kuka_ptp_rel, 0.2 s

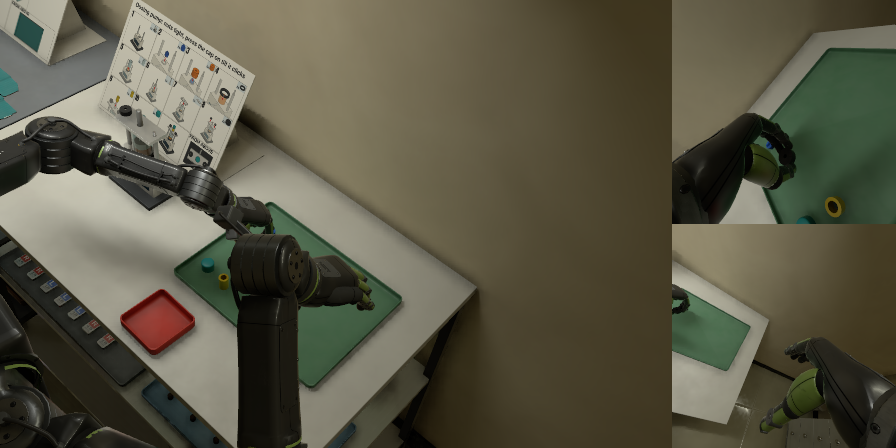R joints 103 64 -50 107 -95 110 -141, 418 -326 1227, 0 0 -100, 100 0 0, 96, tips 15 -12 123, 21 106 124, 4 106 125, -13 107 122, -28 104 102. L joints 75 24 -84 83 47 -65 56, 600 55 877, 0 0 -100, -99 17 0, 19, tips 15 -29 124, 24 -63 125, 6 -63 126, -10 -43 56, -22 -42 51. Torso joints 403. Base. Camera 9 -709 2017, 50 46 -74, 75 -65 11

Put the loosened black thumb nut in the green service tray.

R: PTP_REL {A1 -0.06, A2 0.03, A3 -0.01, A4 0.17, A5 0.01, A6 -0.04, A7 0.12}
L: PTP_REL {A1 -2.28, A2 -3.10, A3 -1.92, A4 -4.27, A5 -2.19, A6 3.03, A7 0.96}
L: GRIP(4.0)
L: SET_thumb({thumb_x 0.0, thumb_y 0.0, thumb_z -1.1})
L: SET_index({index_x -0.8, index_y 1.1, index_z -1.0})
L: SET_middle({middle_x -0.7, middle_y 1.0, middle_z -1.1})
